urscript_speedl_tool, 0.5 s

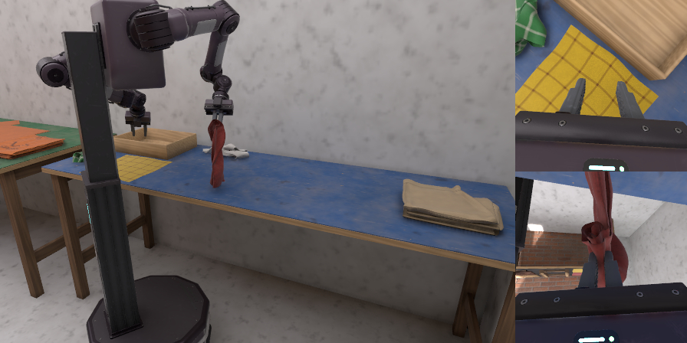R -161 315 1354, -7 71 -70, 99 0 -10, 9. L -576 420 1673, -17 88 44, 97 8 21, 43. Base. Camera 576, 0 35 94, 100 0 0

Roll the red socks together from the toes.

speedl(in_tool([0.001, 0.001, 0.000, 0.00, 0.00, 0.00]), a=5) # right
rq_move(240) # right
speedl(in_tool([0.000, 0.000, 0.000, 0.00, 0.00, 0.00]), a=5) # left
rq_move(155) # left
set_base([0.000, 0.000, 0.000])
